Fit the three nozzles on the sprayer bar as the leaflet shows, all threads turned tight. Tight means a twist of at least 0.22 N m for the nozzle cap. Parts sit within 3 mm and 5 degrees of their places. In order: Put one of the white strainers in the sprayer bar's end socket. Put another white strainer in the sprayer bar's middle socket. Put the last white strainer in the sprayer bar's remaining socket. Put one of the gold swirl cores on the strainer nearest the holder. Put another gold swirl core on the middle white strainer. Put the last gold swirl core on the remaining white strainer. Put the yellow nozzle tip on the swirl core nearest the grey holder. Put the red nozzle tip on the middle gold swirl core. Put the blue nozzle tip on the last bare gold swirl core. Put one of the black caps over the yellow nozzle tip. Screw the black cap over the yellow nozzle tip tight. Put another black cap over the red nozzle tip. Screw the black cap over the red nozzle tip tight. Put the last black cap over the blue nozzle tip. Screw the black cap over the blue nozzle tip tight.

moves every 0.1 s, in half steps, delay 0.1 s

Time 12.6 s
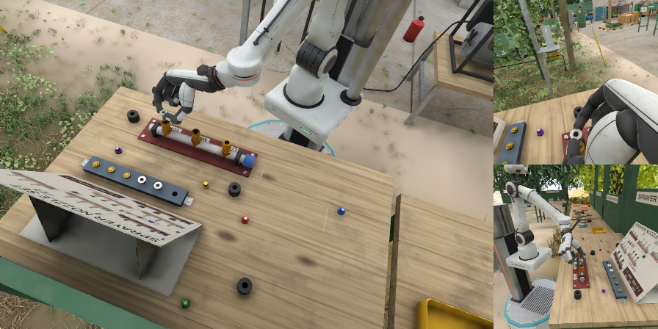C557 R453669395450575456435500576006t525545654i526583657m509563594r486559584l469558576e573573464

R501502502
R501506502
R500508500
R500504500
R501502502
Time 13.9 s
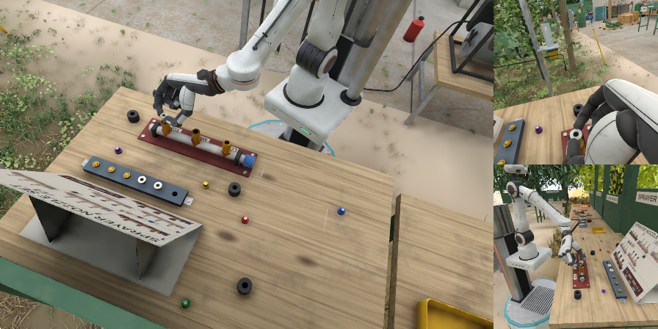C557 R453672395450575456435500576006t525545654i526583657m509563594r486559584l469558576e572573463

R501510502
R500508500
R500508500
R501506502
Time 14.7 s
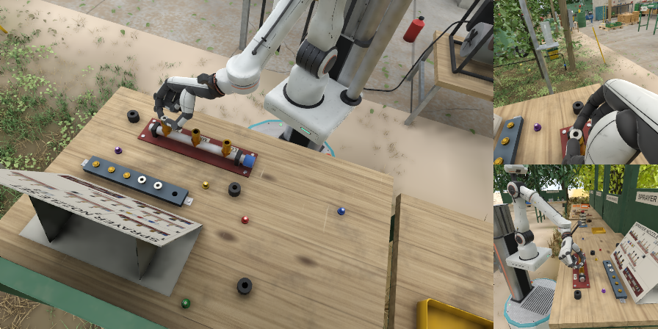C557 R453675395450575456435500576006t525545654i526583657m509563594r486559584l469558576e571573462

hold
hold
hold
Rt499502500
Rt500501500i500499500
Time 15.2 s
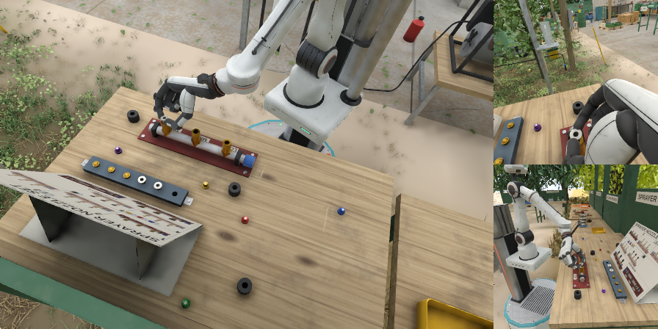C557 R453675395450575456435500576006t525545654i526583657m509563594r486559584l469558576e571573462

Rt500499500i500501500
Rt500499500i500502500
Rt500498500
Rt500497500i499502500
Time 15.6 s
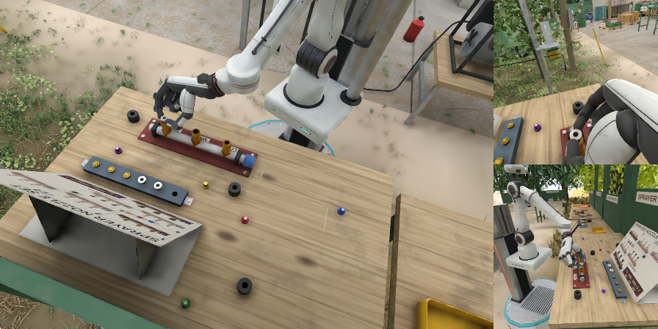C557 R453675395450575456435500576008t525544655i525584657m509563594r486559584l469558576e571573462

Rt500494501i499507500m500500502r500500502l500499501
Rt500493500i499509500m500498505r500498504l500499502
Rt499497499i499507499m500498506r500499507
Rt500500499m500500507r500499506l501500502
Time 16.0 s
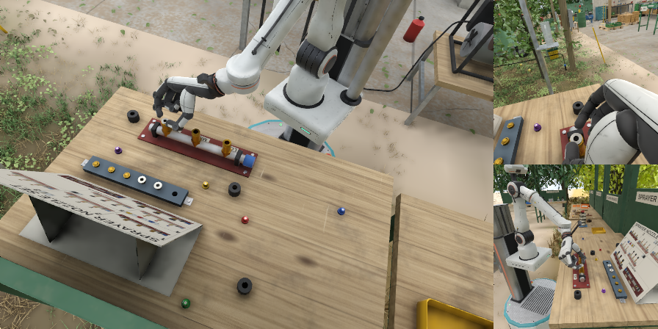C557 R453675395450575456435500576017t525538655i524591657m509562597r486558586l469557577e571573462

Rm500501505r500500503l501500502
Rm500501504r500500503l500500502
Rl500500502
Rl500500502
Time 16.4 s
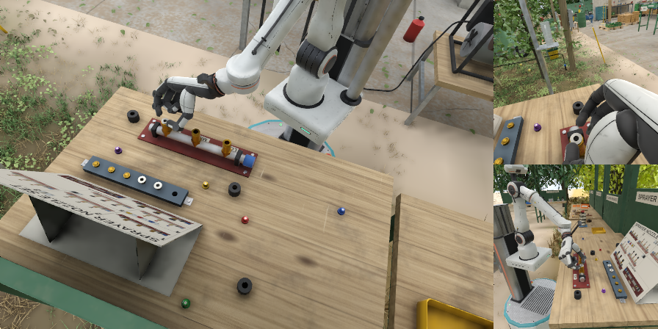C557 R453675395450575456435500576019t524538654i524595656m509562605r486557593l469557580e571573462

Rl501500502
Rl501500502
hold
Rl500499502
R503488503
R505476503l501499501
R506462498
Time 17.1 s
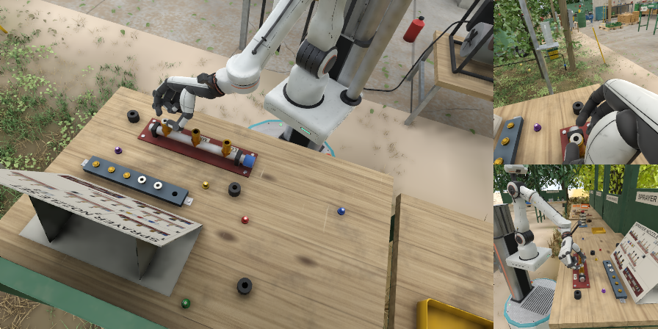C557 R453674395450575456435500576019t525538654i524595656m509562605r486557594l469556584e571573462

R506452487500498500500
R510456459
R511468433498498501500
R513486411
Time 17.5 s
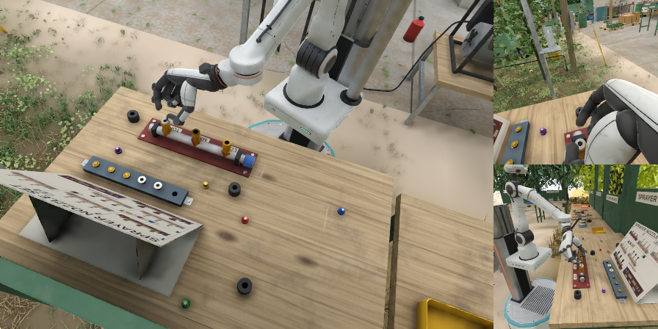C557 R455665391450575456434500575019t525538654i524595656m509562605r486557594l470555584e574573464

R513504401500496500500
R513522399
R511534401498496501500
R509546413
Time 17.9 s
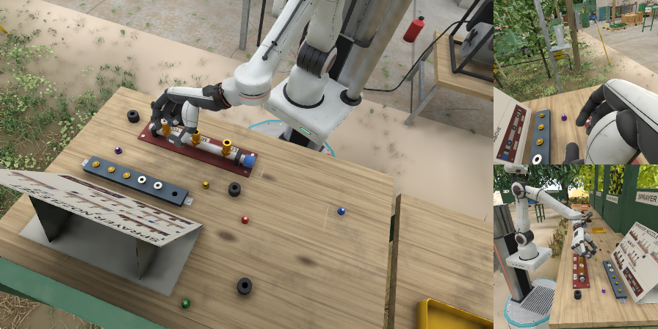C557 R458666370451575456433500574019t525538654i524595656m509562605r486557594l470555584e567575453

R507556420498496501500
R505560439
R502558461498496501500
R497546480
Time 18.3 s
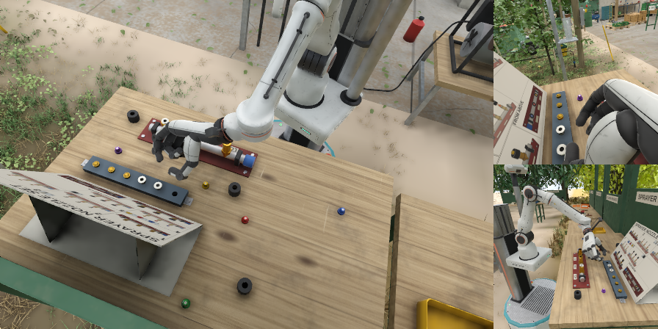C557 R459676354451574455432500573019t525538654i524595656m509562605r486557594l470555584e561580438

R496530493
R498514501
hold
R499498503
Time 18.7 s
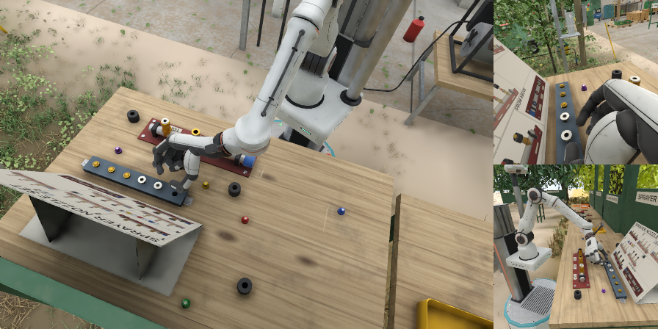C557 R459685349451574454431500572019t525538654i524595656m509562605r486557594l470555584e558583433

hold
hold
R491504499
R484510497
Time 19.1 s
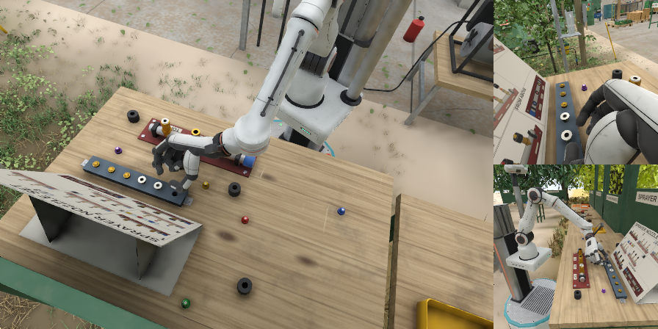C557 R459685349451574453431500572019t525538654i524595656m509562605r486557594l470555584e558583433

R477514495
R475516494
R481514494
R490514495
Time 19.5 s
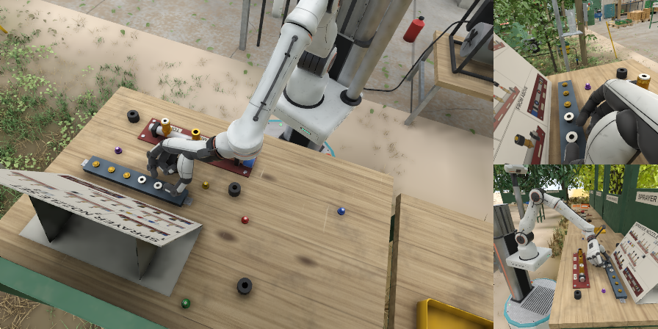C557 R455688348452574454431500572019t525538654i524595656m509562605r486557594l470555584e555585430

R495508497
R497506499
hold
hold
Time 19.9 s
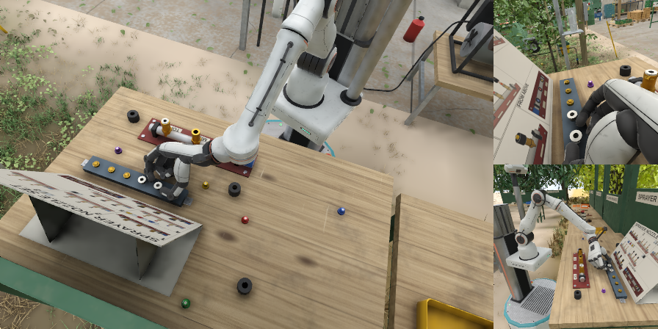C557 R453691347451574453431500572019t525538654i524595656m509562605r486557594l470555584e553587428

hold
Rt500505500i501495500
hold
Ri501495500
Ri500495500
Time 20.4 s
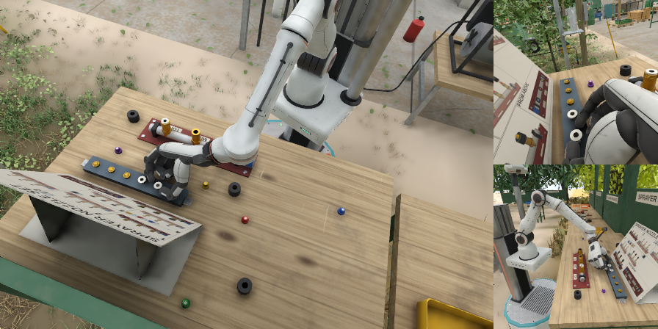C557 R453691346451574453431500572013t525542654i525591656m509562605r486557594l470555584e553587428

Rt500501500i500495500
Rt499502500i500495500
Rt500503500i501495500
Rt500504500i501495500
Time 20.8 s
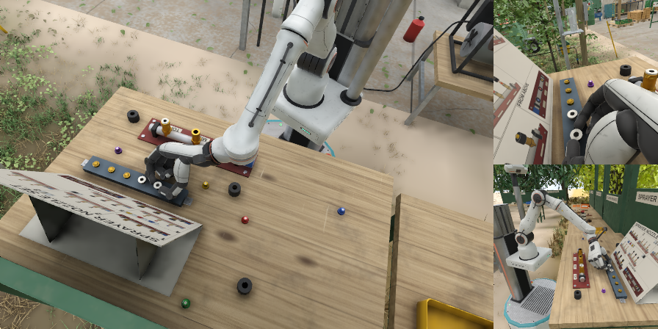C557 R453691346451574453431500572009t524544654i525586657m509562605r486557594l470555584e553587428

Rt500499500i500499500
Rt500501499i500498498m500500498r500500498l500500499
Rt500502499m500500495r500500496l500500496
Rt500504499i500497499r500500496
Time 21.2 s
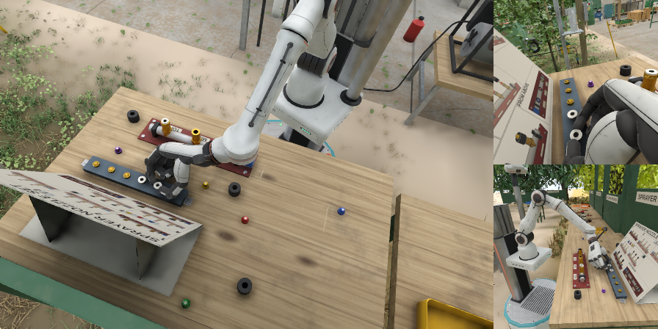C557 R453691346451574453431500572007t524544654i526583657m509562605r486557593l470555584e553587428

Rm500500495r500500496l501501496
Rm500500496r500500496l501501497
Rt501503499m500500496r500501496l501501497
R499494503m500501496r500501497l500501497
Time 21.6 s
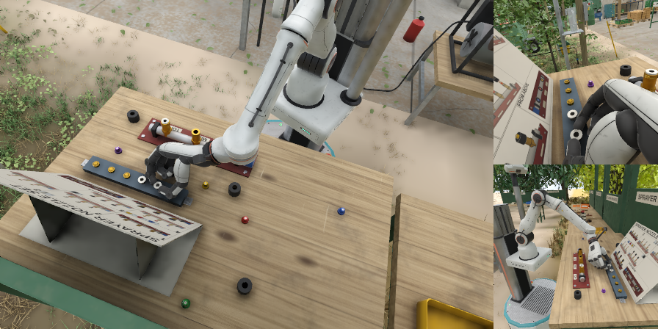C557 R453691346451574453431500572006t524545654i525583657m509562599r486557589l470556579e553587428

R501486502
R501474502r499502498
R501464502
R506456511
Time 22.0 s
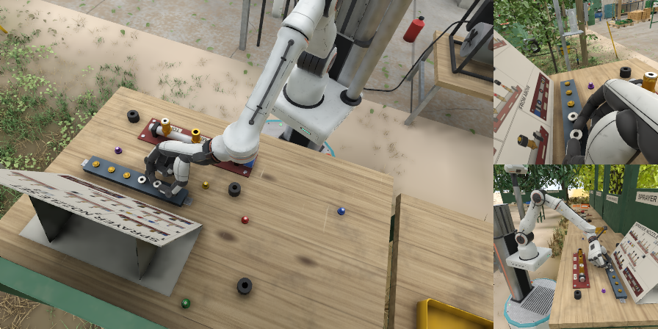C557 R453689346451574453431500572006t525545654i525583657m509563594r486558585l470557576e554586429

R514448523
R523444539
R530444551
R537444561
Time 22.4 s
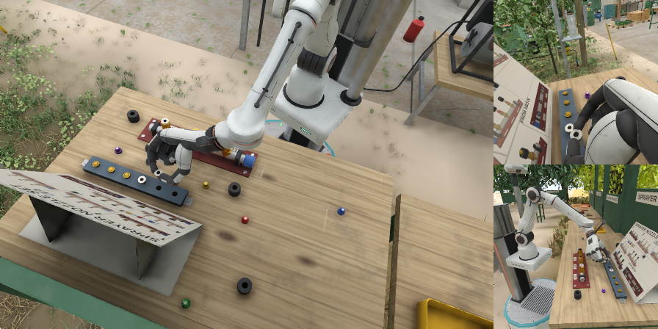C557 R455678351451574453431500572006t525545654i525583657m509563594r485559584l469557576e559581437

R543442572
R546448575
R547456577
R547464577
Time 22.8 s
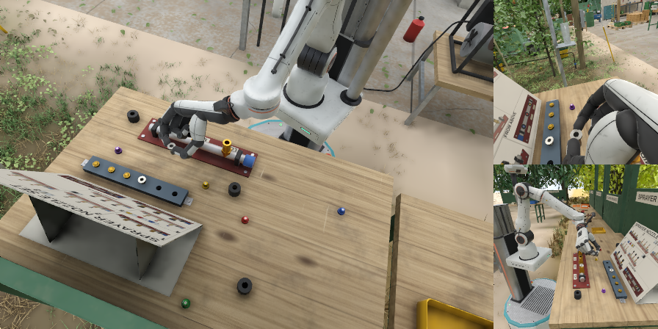C557 R464666365451574453431500572006t525545654i525583657m509563594r485559584l469557576e569575453

R543476572
R537494561
R532512551
R522526535
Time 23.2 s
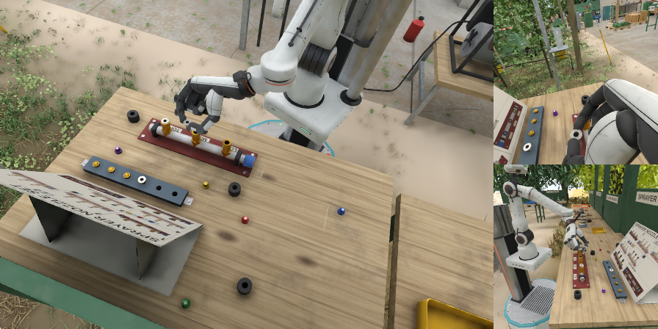C557 R473661380451574453431500572006t525545654i525583657m509563594r485559584l469557576e579573470

R510532518
R503530508
R501524504
R501512502
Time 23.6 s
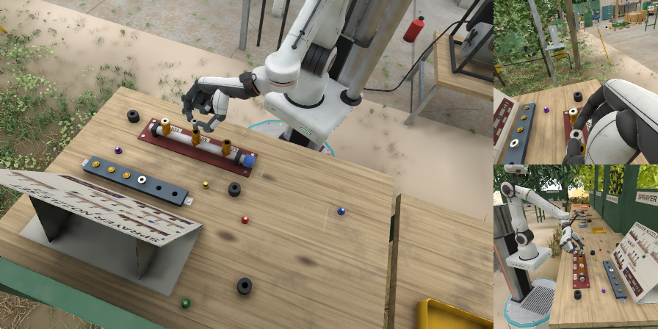C557 R476667385451574453431500572006t525545654i525583657m509563594r485559584l469557576e580573472

R500504500500498500500
hold
hold
hold
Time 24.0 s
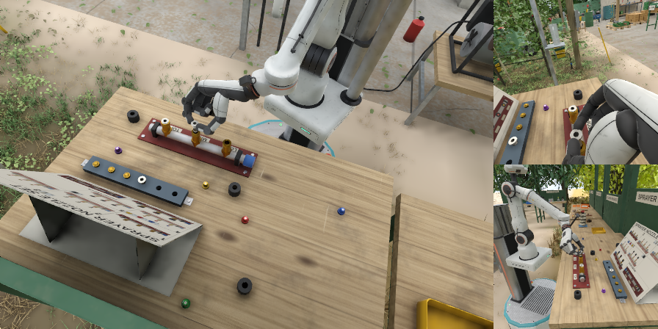C557 R476668385452574453430500572006t525545654i525583657m509563594r485559584l469557576e580573471

R501502502
R501506502
R500506500
R500504500
R501502502
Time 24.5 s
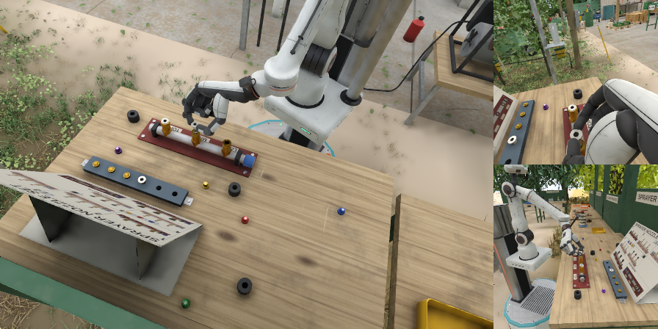C557 R476670385452574453430500572006t525545654i525583657m509563594r485559584l469557576e580573471

R501504502
hold
R501502502
R501504502
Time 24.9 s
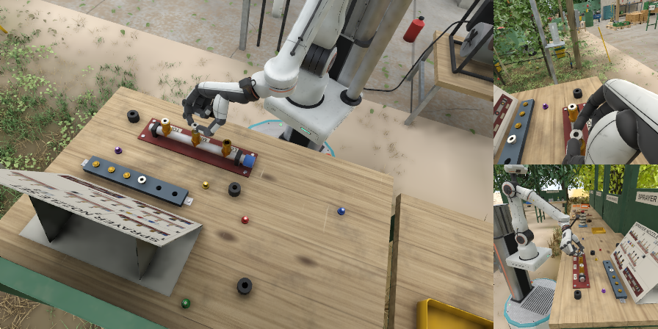C557 R476670385452574453430500572006t525545654i525583657m509563594r485559584l469557576e579573470

R498506501
R498508501
R501508502
R501510502
